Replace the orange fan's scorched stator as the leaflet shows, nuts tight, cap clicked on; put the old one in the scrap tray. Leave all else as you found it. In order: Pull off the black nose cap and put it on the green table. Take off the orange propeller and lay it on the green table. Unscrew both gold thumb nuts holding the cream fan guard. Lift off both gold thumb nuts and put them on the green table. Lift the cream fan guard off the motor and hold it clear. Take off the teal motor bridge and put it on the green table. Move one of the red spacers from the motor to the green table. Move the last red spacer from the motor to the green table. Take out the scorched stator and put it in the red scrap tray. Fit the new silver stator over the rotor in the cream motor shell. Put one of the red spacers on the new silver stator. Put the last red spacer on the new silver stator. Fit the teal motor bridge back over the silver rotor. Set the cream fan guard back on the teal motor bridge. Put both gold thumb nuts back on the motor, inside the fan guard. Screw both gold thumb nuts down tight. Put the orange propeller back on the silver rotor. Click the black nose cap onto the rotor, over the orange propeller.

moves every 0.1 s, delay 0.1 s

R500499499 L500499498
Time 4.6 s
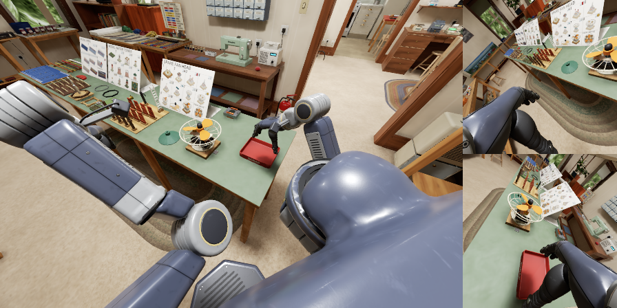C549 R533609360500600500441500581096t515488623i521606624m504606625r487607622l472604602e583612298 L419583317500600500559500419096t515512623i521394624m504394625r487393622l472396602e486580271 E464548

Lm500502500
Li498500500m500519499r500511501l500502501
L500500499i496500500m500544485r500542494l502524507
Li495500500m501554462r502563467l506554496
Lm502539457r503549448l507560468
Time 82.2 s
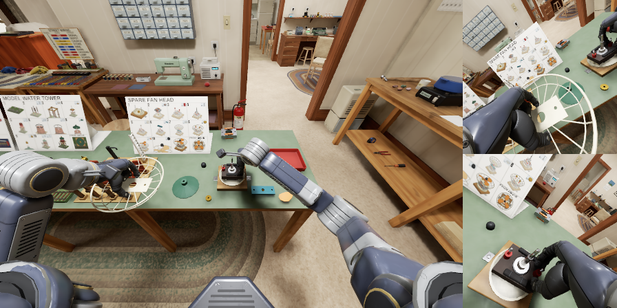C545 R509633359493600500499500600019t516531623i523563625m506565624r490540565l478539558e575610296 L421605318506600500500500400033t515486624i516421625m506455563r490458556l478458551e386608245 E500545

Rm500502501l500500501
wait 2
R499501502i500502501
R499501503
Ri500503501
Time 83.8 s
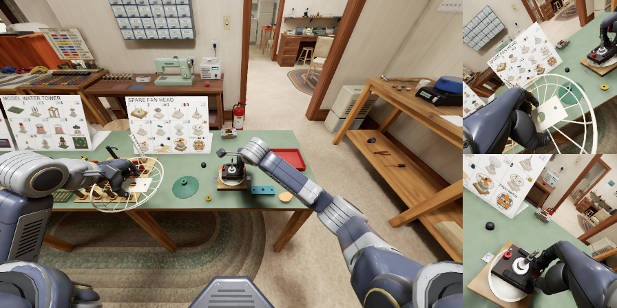C545 R509633360493600500499500600009t515532625i524556626m507557626r490540566l478539559e575610296 L421605318506600500501500400033t515486624i516421625m506455563r490458556l478458551e386608245 E500545

Rt500509497i499498498m500496498r500500499
Rt501514496i498498498m499493498r500500497l501500497
R499497501i499498498m499493497
R499490501t500511497i499497499r500500497e505495502
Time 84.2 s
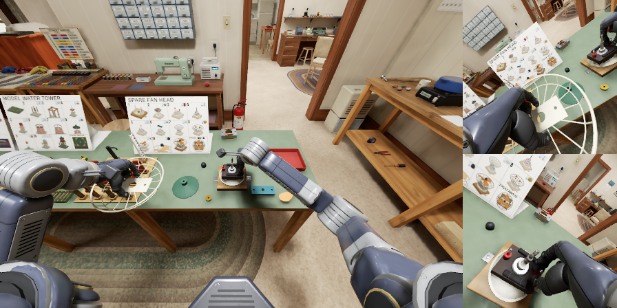C545 R509633360493600500499500600006t516534624i524554625m507557626r490540565l479539559e575610296 L421605318506600500500500400033t515486624i516421625m506455563r490458556l478458551e386608245 E500545

R499486501i499496499r500500497l501500498e505492504
R500485501r500500497l501500498
R500483501
R500481501r500500497l500500498
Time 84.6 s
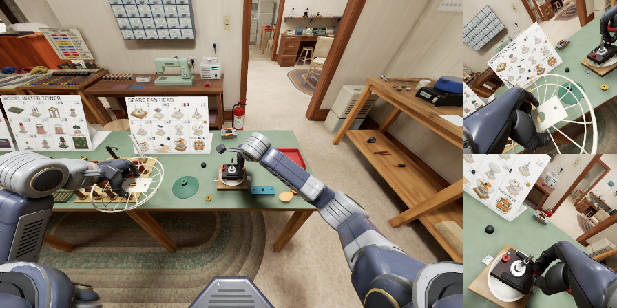C545 R509627360493600500499500600006t516535624i523554625m506557626r490540561l479539555e576606298 L421605318506600500500500400033t515486624i516421625m506455563r490458556l478458551e386608245 E500545

R512484503
R532495505500500500500t499510497r500501497l500500498
R546504506e531508477
R548509505e531509474
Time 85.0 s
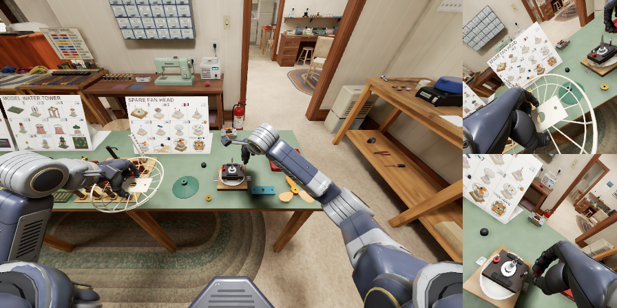C545 R517621361493600500499500600005t516535624i523553625m506557626r490540558l479540553e579605298 L421605318506600500501500400033t515486624i516421625m506455563r490458556l478458551e386608245 E500545

R537519505t499510497r499501499l500501499e523513473
R520534504e511519473
R508541502t499511496m500492496r500501499l500501499e503521475
R502540501t499511497r500502499l500501499e500519478
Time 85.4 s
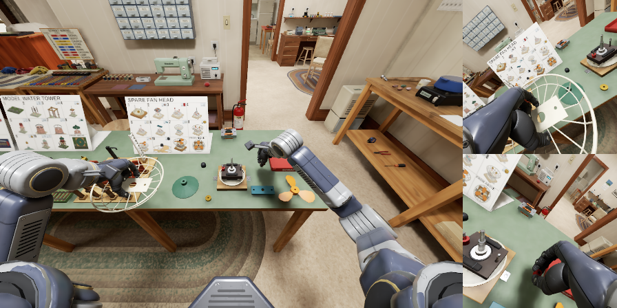C545 R533629362493600500499500600005t516535624i523553625m506557626r490541557l479540552e588610288 L421605318506600500500500400033t515486624i516421625m506455563r490458556l478458551e386608245 E500545

R499536501t499510497i500498499e498515481
R499531501l500501500e498513484
R499524501m499493497e499510487
R499517501
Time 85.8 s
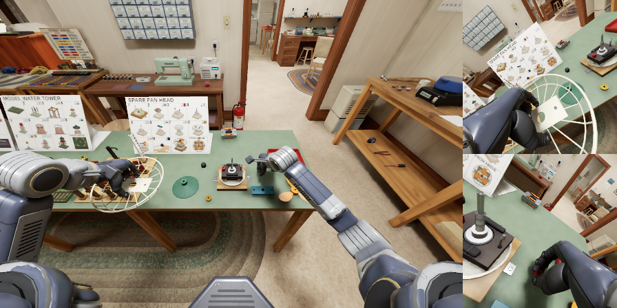C545 R533645362493600500499500600005t515535624i524553625m506557626r490543556l478541551e587617281 L421605318506600500501500400033t515486624i516421625m506455563r490458556l478458551e386608245 E500545

R499510501
hold
hold
hold
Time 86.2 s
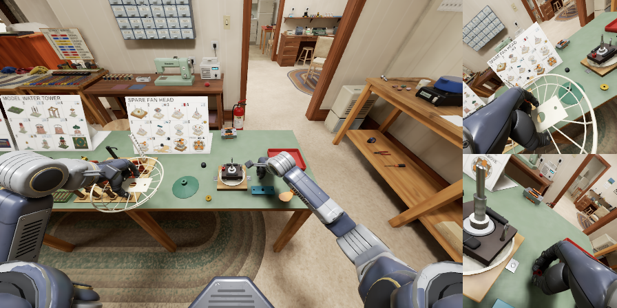C545 R534649362493600500499500600005t515535624i524553625m506557626r490543556l478542551e586618279 L421605318506600500500500400033t515486624i516421625m506455563r490458556l478458551e386608245 E500545

R499502501t499505499i500499500m500496499
Rt500499500i500499500m500499500
Rt500499500i500501500m500501500
R499501501t500498500i500503500m500503500
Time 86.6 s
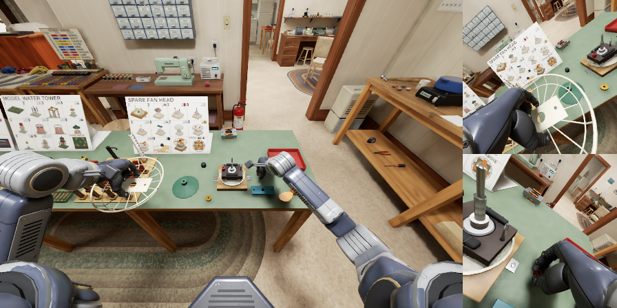C545 R534649362493600500499500600007t515534625i524553625m506557626r490543556l478542551e586618279 L421605318506600500500500400033t515486624i516421625m506455563r490458556l478458551e386608245 E500545

Rt500497500i500505500m500504500
R499498502t500493499i500511500m500509499r500499502l500499501
R499486502t500495499i500510500r500497503l500500503
R499473501t500497500r500498506l500499503
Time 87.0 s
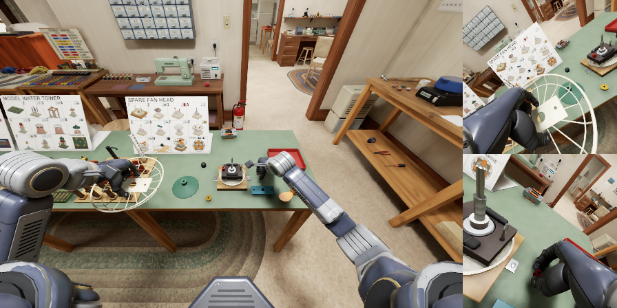C545 R534649362493600500500500600013t515531625i524557625m506561626r490543556l478542551e586618279 L421605318506600500500500400033t515486624i516421625m506455563r490458556l478458551e386608245 E500545

R499466501500495500500m501501500r500499504l501498506
R498464501500489500500i500501500e513483509
R499462501500485500500r500500502l500500503e515480510
R500462501499483501500r500500502l500500502e514479510
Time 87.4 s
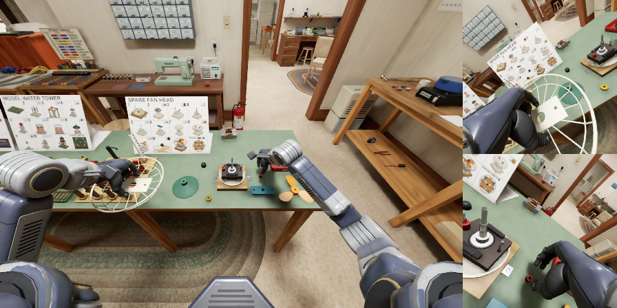C545 R533635362493600500491499600025t515526624i524566625m506567625r490540562l478539557e589613284 L421605318506600500501500400033t515486624i516421625m506455563r490458556l478458551e386608245 E500545

R499462501499482501500r500500502e513479510
R496463501500482500500r500500502e510479511
R486470501500483500500r500500502e503482513
R474480499501483499500e496485514
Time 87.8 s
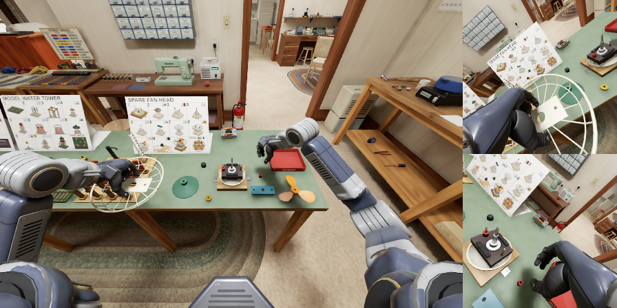C545 R533617362493600498465500594025t515527625i524566625m507567625r490540564l478539559e593602290 L421605318506600500500500400033t515486624i516421625m506455563r490458556l478458551e386608245 E500545

R461490498502484497500r500500501e489489516
R451497497502485497500e483492518
R447501496503485497500e479493518
R447502496503485496500e477492517
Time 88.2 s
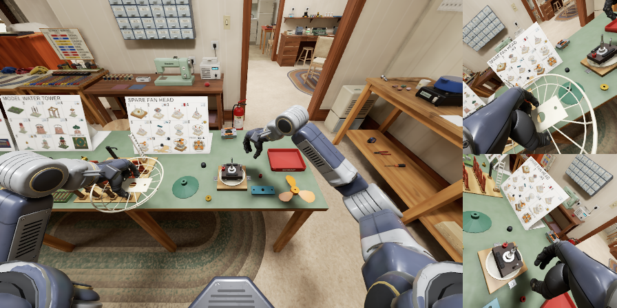C545 R517611361497600499443499582025t515527625i524566625m507567625r490540566l478539559e587596299 L421605318506600500501500400033t515486624i516421625m506455563r490458556l478458551e386608245 E500545

R448501496503485496500e475491517
R450502497503486497500e475492515
R464511500502490498500
R480520503501494499500
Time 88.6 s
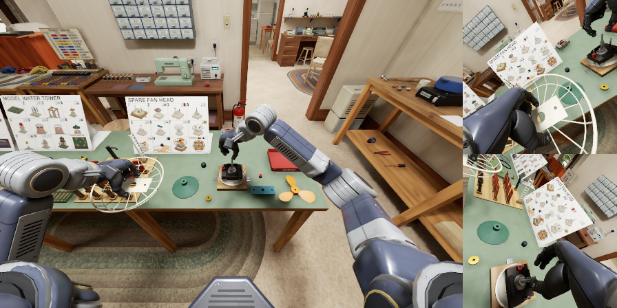C545 R495611359502600503426500567025t515527625i524566625m507567625r490540566l478539559e575592308 L421605318506600500501500400033t515486624i516421625m506455563r490458556l478458551e386608245 E500545

R492526504
R497528503
R499528502500500500500
R499525502
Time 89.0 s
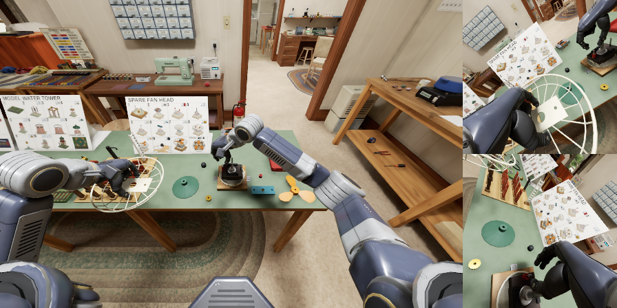C545 R490621359503600504422500563025t515527625i524566625m507567625r490540566l478539559e571596307 L421605318506600500500500400033t515486624i516421625m506455563r490458556l478458551e386608245 E500545

R499520501
R500515501
R500513501
R499512501e506504496
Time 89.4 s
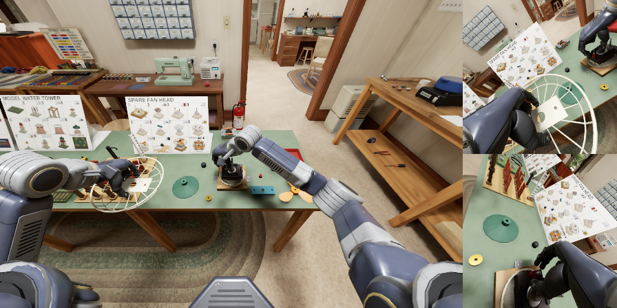C545 R490630360503600504422500563025t515527625i524566625m507567625r490540566l478539559e572600304 L421605318506600500500500400033t515486624i516421625m506455563r490458556l478458551e386608245 E500545

R499508501
hold
hold
Rt500505500i500497500m500496500
Rt500506500i500496500m500495500
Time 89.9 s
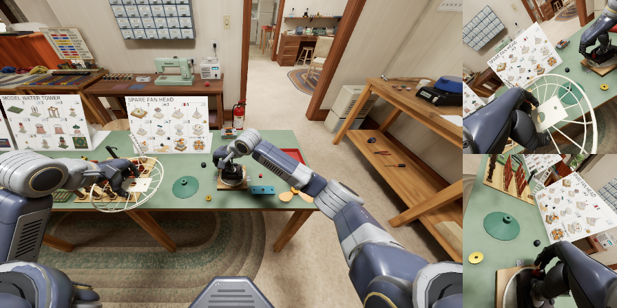C545 R490633360503600504422500563025t515527625i524566625m507567625r490540566l478539559e572601304 L421605318506600500500500400033t515486624i516421625m506455563r490458556l478458551e386608245 E500545

Rm500495500
Rt500505500i500496500m500495500
Rt500505500i500496500m500495500
Rt500505500i500496500m500494500
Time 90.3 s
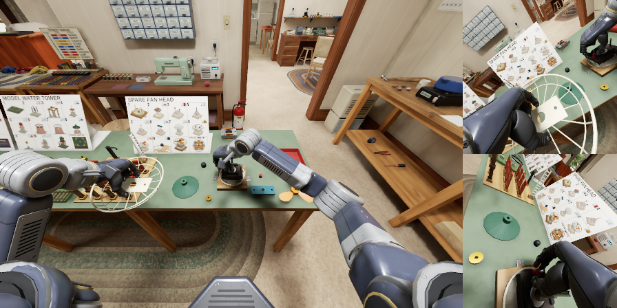C545 R490633359503600504422500563015t515532625i524562625m507562625r490540566l478539559e572601304 L421605318506600500500500400033t515486624i516421625m506455563r490458556l478458551e386608245 E500545

Rt500499500i500496501m500494500
Rt500499499i500496500m500499499
Ri500494500
Ri500494499
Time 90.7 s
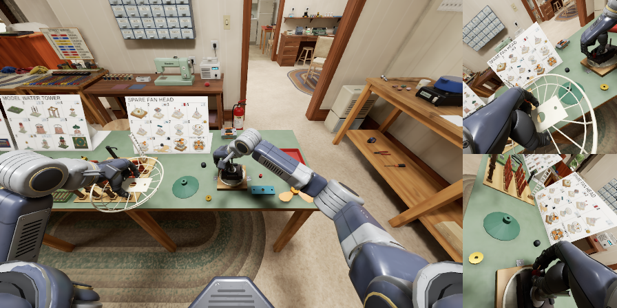C545 R490632360503600504422500563009t515533625i524558626m507557626r490540566l478539559e572601304 L421605318506600500500500400033t515486624i516421625m506455563r490458556l478458551e386608245 E500545

Rt500505499i499499499m499497499
Rt501511497i498498498m499495498r500500498l501500499
Rt502516496i498496498m499493498r500500497l501500497
Rt501511497m500495498r500500497
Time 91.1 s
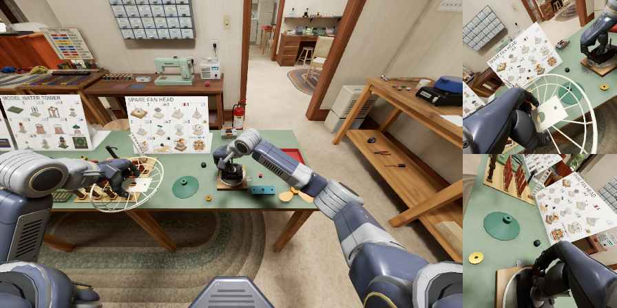C545 R490633359503600504422500563007t515534624i524555625m506556625r490540565l478539559e572601304 L421605318506600500500500400033t515486624i516421625m506455563r490458556l478458551e386608245 E500545

R499500501t500509497r500500497l501500497
R498494502r500500497
R498488502r500500497l500500498
R499485501
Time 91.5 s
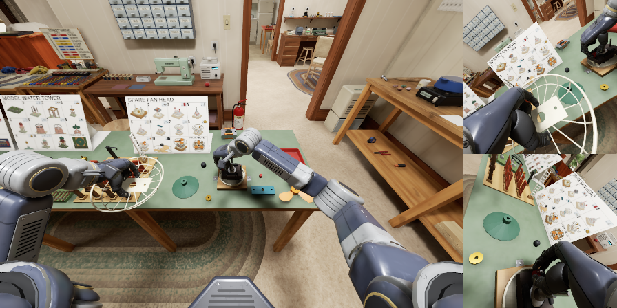C545 R490632359503600504422500563006t516535624i523555625m506556625r490540562l479539556e572600304 L421605318506600500500500400033t515486624i516421625m506455563r490458556l478458551e386608245 E500545

R499484501r500501497l500500498
R498482501
R495482501r500501498l500501498
R478489504
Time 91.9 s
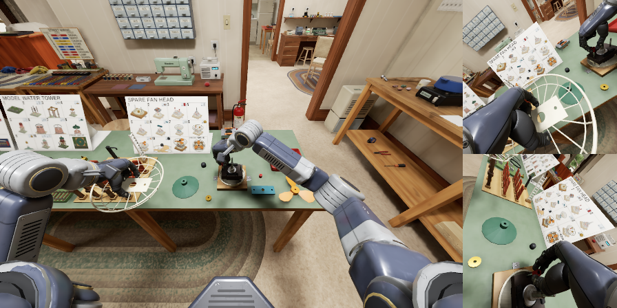C545 R490625360503600504422500563006t516534624i523555625m506556625r490540559l479540553e572597306 L421605318506600500500500400033t515486624i516421625m506455563r490458556l478458551e386608245 E500545

R460500508r499501499l500501499e473488512
R451507509e467489511
R454514509
R470528506t499512497i499494498m500495498r500501499l500501499
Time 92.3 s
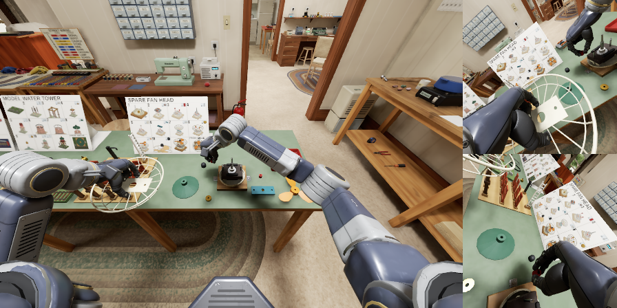C545 R475622362504600504422500563006t516534624i523555625m506556625r490542557l478541552e560592311 L421605318506600500501500400033t515486624i516421625m506455563r490458556l478458551e386608245 E500545

R486539504t500513496m500494497
R495543503i499493497r500501499
R499539502t500512496i499494498
R499534501t500509497i499496498m499495498e506513493
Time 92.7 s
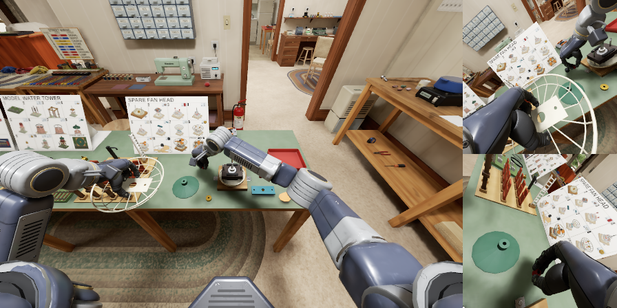C545 R467636363504600504422500563005t515535624i524555625m507556625r490542556l478542551e552597310 L421605318506600500500500400033t515486624i516421625m506455563r490458556l478458551e386608245 E500545

R499528501
R499520501
R499513501
R499508501
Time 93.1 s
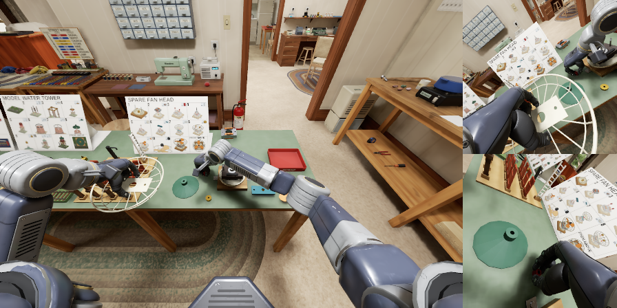C545 R467648363503600504422500563006t515535624i524555625m506556625r490543556l478542551e552601307 L421605318506600500500500400033t515486624i516421625m506455563r490458556l478458551e386608245 E500545

hold
hold
hold
Rt500504499i499498500m500497499
Rt500499500i500499500m500499500
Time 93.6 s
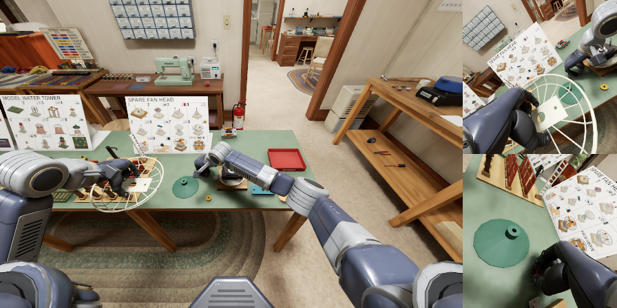C545 R467649363503600504422500563006t515535624i524555625m506556625r490543556l478542551e552601307 L421605318506600500500500400033t515486624i516421625m506455563r490458556l478458551e386608245 E500545

Rt500499500i500501500m500501500
Rt500498500i500503500m500503500
R499501501t500497500i500504500m500504500
R499498501t500493500i500510500m500510500r500499502l500499501
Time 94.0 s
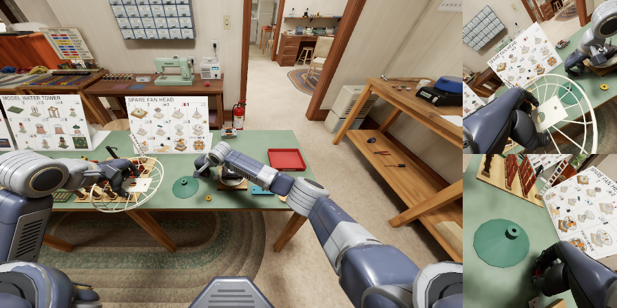C545 R467649363503600504422500563010t515532624i524557625m506557625r490543556l478542551e552601307 L421605318506600500500500400033t515486624i516421625m506455563r490458556l478458551e386608245 E500545

R499487502t500485500i500517500m500517500r500497503l501497503
R499476502t500479500i500523500m500522500r500498506l500499504
R499470501499504501500t500475500i500526500m500525500r500499504l501499503
R499469501498509503500t500482500i500520500m500519500r500500503l500501504
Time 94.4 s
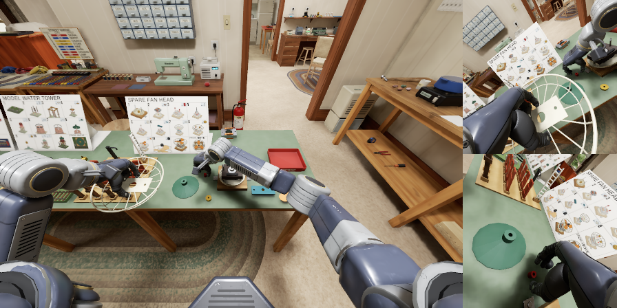C545 R467643363503600504422500563042t515518625i524575626m506575626r490540559l478539554e553599308 L421605318506600500500500400033t515486624i516421625m506455563r490458556l478458551e386608245 E500545

R500468502496512504500r500500502e506489505
R500467502495514505500r500500502l500500503e505487506
R500467502496516505500t500499500r500500502
R500468502496516505500r500500502
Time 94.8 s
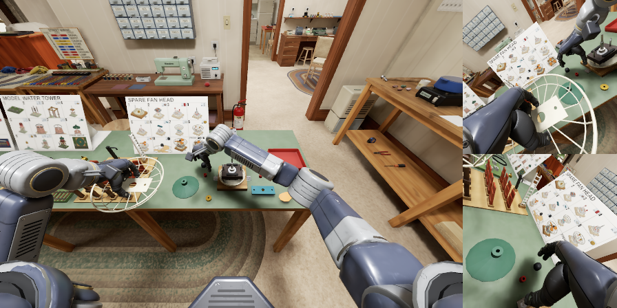C545 R467630363498600500432499573079t515500625i524594626m506594626r490540563l478540557e553595310 L421605318506600500500500400033t515486624i516421625m506455563r490458556l478458551e386608245 E500545

R502470501496515505500r500500502
R506473501496515505500l501500501
R515480500496514507500
R523488498496512510500l501499501
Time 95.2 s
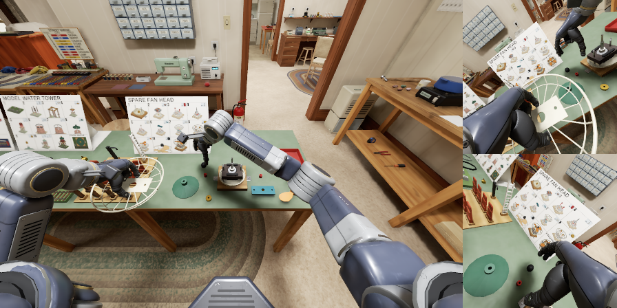C545 R468616363489599496452499588080t515500625i524594626m506594626r490540565l478540559e553591312 L421605318506600500500500400033t515486624i516421625m506455563r490458556l478458551e386608245 E500545

R531496497496511512500e534519487
R535500497497511512500e537522482
R536502497497511512500e534525478
R535502496497511512500e530526475
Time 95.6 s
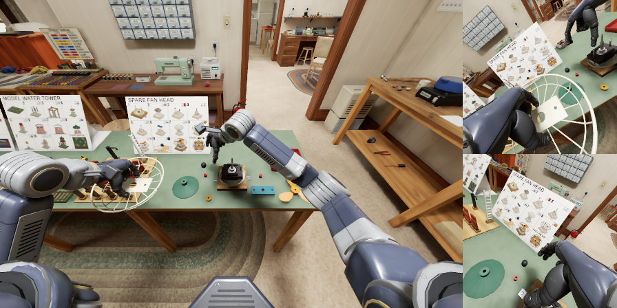C545 R481611362470595494472497596080t515500625i524594626m506594626r490540566l479539560e565598307 L421605318506600500500500400033t515486624i516421625m506455563r490458556l478458551e386608245 E500545

R535502496497511512500
R536502496497511512500
R536502496497511512500
R533502496497510510500
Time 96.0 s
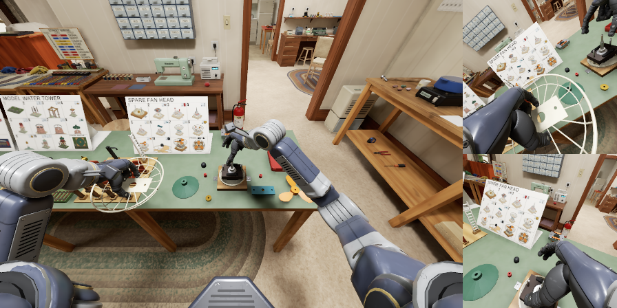C545 R497610360452587497490497599080t515500625i524594626m506594626r490540566l479539560e576610295 L421605318506600500500500400033t515486624i516421625m506455563r490458556l478458551e386608245 E500545

R520501499498506506500
hold
hold
R498502501
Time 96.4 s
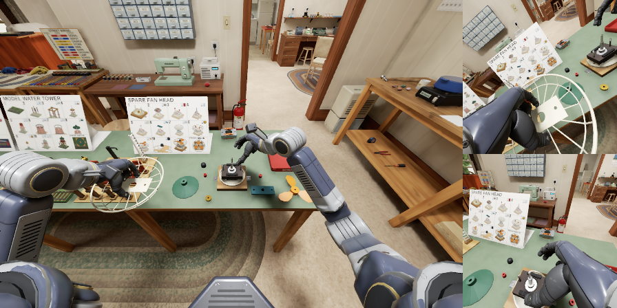C545 R506610359442582501500499600080t515500625i524594626m506594626r490540566l479539560e580615288 L421605318506600500500500400033t515486624i516421625m506455563r490458556l478458551e386608245 E500545

R498504501t500497500i500503500m500503500
R494516502e501506492
R488529503e497511488
R486535504e494514486
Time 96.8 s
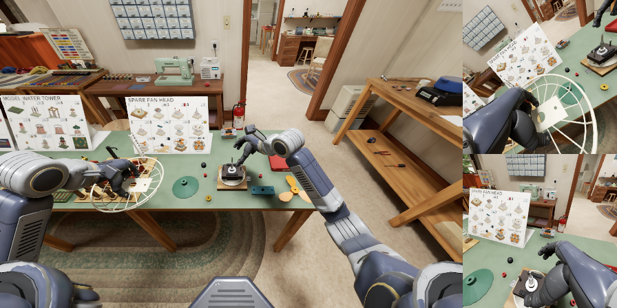C545 R505613359443582500499499600085t515497625i524597626m506596626r490540566l479539560e579616287 L421605318506600500501500400033t515486624i516421625m506455563r490458556l478458551e386608245 E500545

R486534503
R491529503
R495525502
R498522501
